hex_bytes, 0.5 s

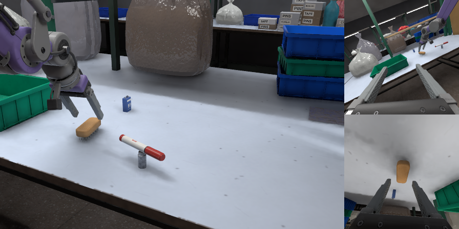R -219 325 830, 13 82 56, -97 0 23, 60. L -715 171 539, 62 9 78, 74 29 -61, 80. Camera 389, 0 36 93, 100 -1 0

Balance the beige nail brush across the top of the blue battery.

8E28029457E77FA7DA405800800800800800800000
